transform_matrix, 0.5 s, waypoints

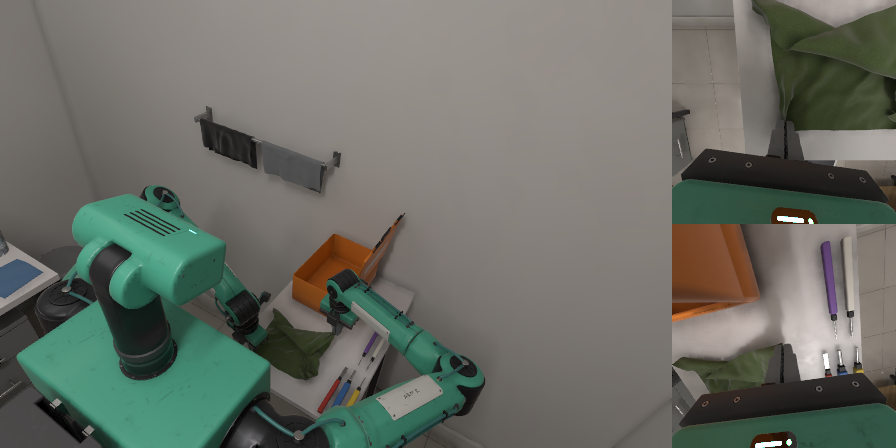R 568 -90 77, 5 1 -100, -6 -100 -1, 2. L 410 107 29, 16 0 -99, -16 -99 -3, 2. Base. Camera -135 -372 1063, 72 34 -61, 49 -86 10
right matrix: 0.997 -0.061 0.053 0.568 -0.062 -0.998 0.007 -0.090 0.053 -0.010 -0.999 0.077; gripper: 0.002
left matrix: 0.974 -0.155 0.164 0.410 -0.158 -0.987 0.004 0.107 0.161 -0.030 -0.986 0.029; gripper: 0.002
base: 0.000 0.000 0.000

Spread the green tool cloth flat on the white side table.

right matrix: 0.990 -0.123 0.064 0.576 -0.124 -0.992 0.004 -0.096 0.063 -0.012 -0.998 0.068; gripper: 0.003
left matrix: 0.964 -0.208 0.166 0.406 -0.212 -0.977 0.004 0.111 0.161 -0.039 -0.986 0.033; gripper: 0.003
